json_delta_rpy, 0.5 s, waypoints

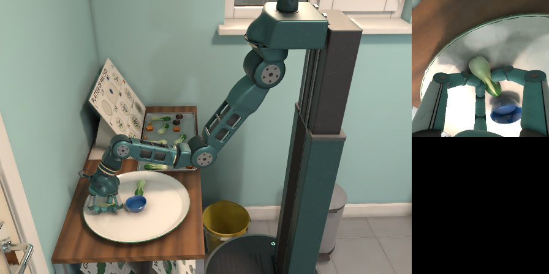R 584 138 6, 0 0 -100, -86 -52 0, 13, tips 0 -9 136, 26 15 137, -4 3 136. Base. Camera 300 1148 935, -3 -84 -54, -100 3 1

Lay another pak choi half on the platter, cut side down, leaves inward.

{"arm": {"position": {"x": 0.3, "y": -0.3, "z": -0.5}, "rotation": {"roll": 0.0, "pitch": -0.1, "yaw": 0.0}, "grip": 0.30, "thumb": {"thumb_x": 0.0, "thumb_y": -21.3, "thumb_z": 1.3}, "index": {"index_x": 0.5, "index_y": -0.3, "index_z": -0.1}, "middle": {"middle_x": -22.3, "middle_y": 13.3, "middle_z": 0.3}}}
